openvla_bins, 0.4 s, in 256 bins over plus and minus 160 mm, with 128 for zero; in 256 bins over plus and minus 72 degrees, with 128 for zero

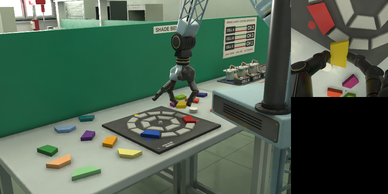R 171 20 1419, 1 96 29, -95 -8 29, 37, tips 0 -33 177, 30 125 157, 0 27 179, -30 125 157. Base. Camera 496, -3 -96 -29

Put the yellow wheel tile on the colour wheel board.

42 137 123 128 159 137 38 128 128 128 128 128 128 128 128 128 128 128 128 128 128 128
